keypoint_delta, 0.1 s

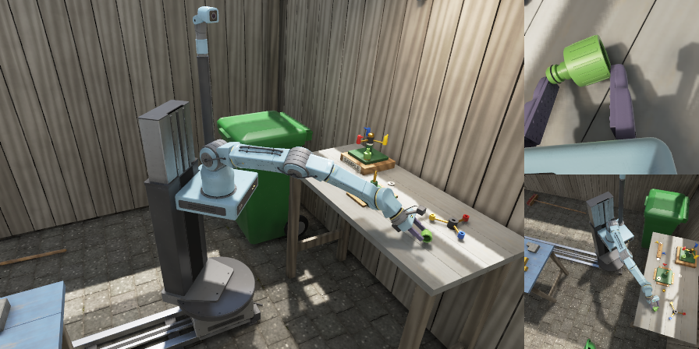R 571 796 995, 70 58 -41, -50 0 -86, 52. Base. Camera 832, 0 48 88, 100 0 0

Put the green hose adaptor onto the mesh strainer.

R480495524496502493505502508 B500500500
